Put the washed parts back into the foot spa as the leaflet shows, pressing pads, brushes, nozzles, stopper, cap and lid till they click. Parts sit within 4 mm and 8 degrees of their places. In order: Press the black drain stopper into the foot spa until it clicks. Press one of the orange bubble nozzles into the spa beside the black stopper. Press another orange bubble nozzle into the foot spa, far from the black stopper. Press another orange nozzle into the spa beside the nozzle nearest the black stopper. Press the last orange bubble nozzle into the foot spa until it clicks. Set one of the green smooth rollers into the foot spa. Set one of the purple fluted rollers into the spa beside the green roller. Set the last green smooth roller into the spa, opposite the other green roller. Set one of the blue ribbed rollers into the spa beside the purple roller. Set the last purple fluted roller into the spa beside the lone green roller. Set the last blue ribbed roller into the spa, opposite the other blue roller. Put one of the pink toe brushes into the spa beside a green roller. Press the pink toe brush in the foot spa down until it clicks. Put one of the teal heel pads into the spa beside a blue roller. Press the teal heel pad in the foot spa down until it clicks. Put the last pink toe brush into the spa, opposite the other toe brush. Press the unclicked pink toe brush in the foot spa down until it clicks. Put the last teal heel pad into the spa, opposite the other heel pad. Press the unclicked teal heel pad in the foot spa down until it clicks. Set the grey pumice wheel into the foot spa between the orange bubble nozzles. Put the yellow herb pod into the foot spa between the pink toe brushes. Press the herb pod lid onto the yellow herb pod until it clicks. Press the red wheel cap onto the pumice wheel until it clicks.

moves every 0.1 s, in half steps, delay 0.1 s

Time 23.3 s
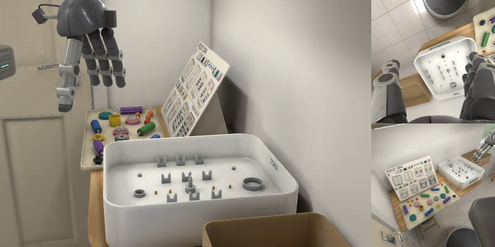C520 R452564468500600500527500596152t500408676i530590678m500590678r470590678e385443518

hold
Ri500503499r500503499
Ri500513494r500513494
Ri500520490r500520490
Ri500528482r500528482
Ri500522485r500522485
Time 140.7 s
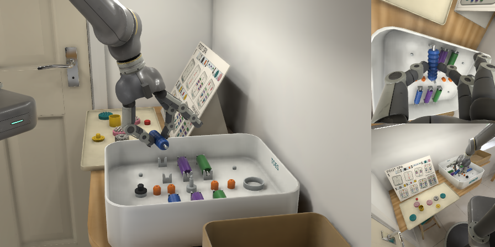C520 R484606506529595511591469528019t500478676i530599675m500520678r470599675e393472500

R515548497497528499500
R507540503497512499500
R501520504
hold
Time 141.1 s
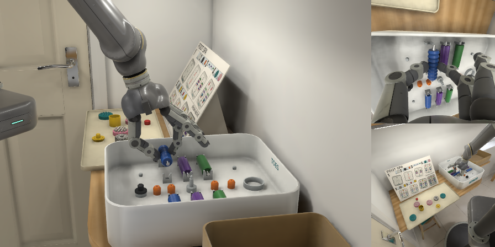C520 R487614506530595506594469514019t500478676i530599675m500520678r470599675e399475501

R498500501
hold
R500506500
R499520498
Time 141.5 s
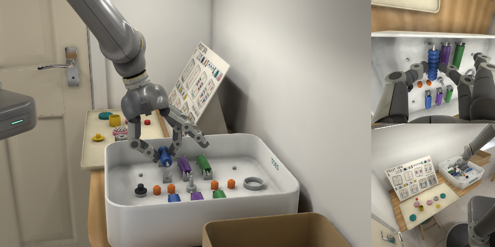C520 R487614506530595505594469515019t500478676i530599675m500520678r470599675e400475502

R497528499
R500528500
R498522501
R498516501
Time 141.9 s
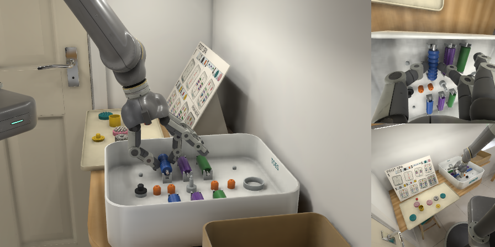C520 R486620506530595505594469515019t500478676i530599675m500520678r470599675e403477501

R498512501
R500506500
hold
hold
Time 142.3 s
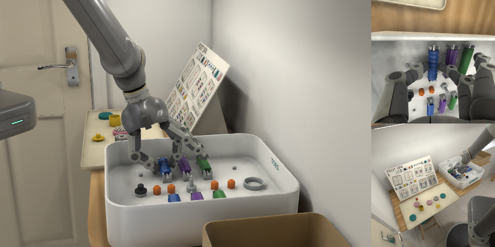C520 R486622506530595505594469515019t500478676i530599675m500520678r470599675e405478500

R500498500t500508498i500500499m500488496
R500496500t500503499i500500499m500495498
R500494500t500499500i500501500m500501500
R498490501500498500500t500498500i500501500m500502500
R497466507500494500500t500497500m500503500
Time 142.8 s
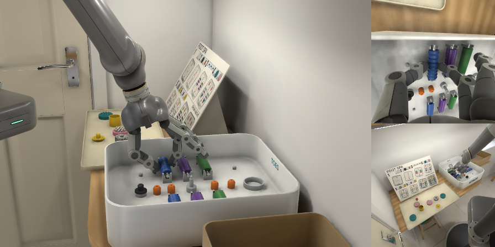C520 R486621506530595505594469516021t500476676i530600674m500521678r470599675e405477500

R492440517500486500500t500496500m500504500
R484422542500472500500t500489500i500511493m500511500r500511493
R478420565498458501500t500482500i500518488m500518500r500515491
R475438589498452504500t500481500i500519487m500519500r500515490
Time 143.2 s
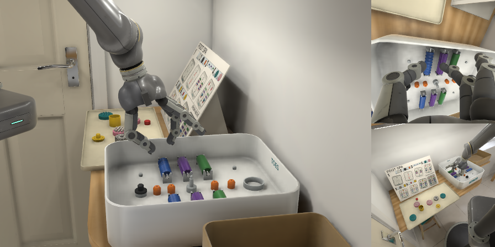C520 R484607513529595510590469531035t500470676i530604672m500528678r470604672e395473501

R471462608497452509500i500515489r500513490
R472488617495454511500i500509493r500506495
R473508621493454512500i500506495r500507494
R473520621492456513500
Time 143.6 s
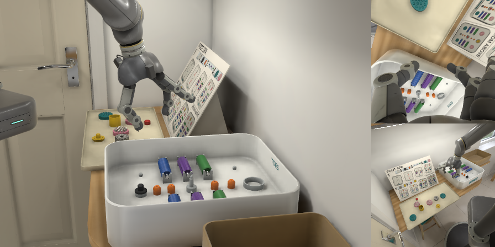C520 R477601536519597515574476562066t500454676i530622659m500544678r470614666e389470506

R473526619489460512500r500505496
R471530620488460511500
R471530620488460508500
R472528617488460508500r500505496
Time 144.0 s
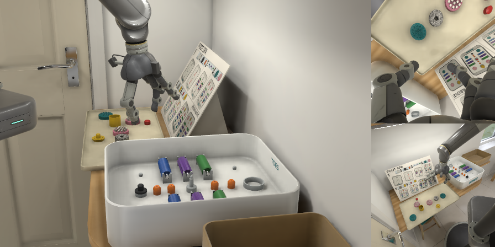C520 R471607563506599510552489585067t500454676i530624657m500544678r470617664e401475512

R472526617487458506500r500505496
R470526618491458504500r500505496
R469526619494458502500r500505496e539536570
R469526616496458501500
